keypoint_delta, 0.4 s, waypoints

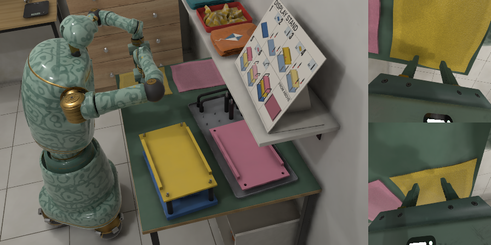R -262 1178 1569, -4 98 17, -98 0 -21, 55. L -304 1178 1770, 4 99 -16, -98 1 -21, 53. Base. Camera 1237, -5 67 74, 100 7 0

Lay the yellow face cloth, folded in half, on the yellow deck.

R500541504 L500541504501500500501500500 B500500500
